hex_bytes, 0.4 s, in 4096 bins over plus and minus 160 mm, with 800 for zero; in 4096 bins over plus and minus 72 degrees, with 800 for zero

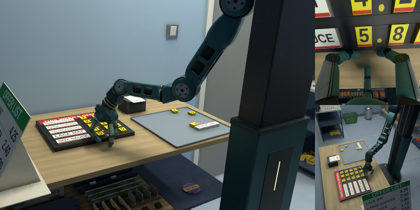R -187 576 1210, 1 100 -2, 100 -1 -1, 51, tips 0 -30 149, 30 17 152, -33 19 153. Base. Camera 1377, 2 32 95, 100 -5 0

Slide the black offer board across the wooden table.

89279D80581081A7F84DA8007BF7D989D8507F37E780F8097F9800803
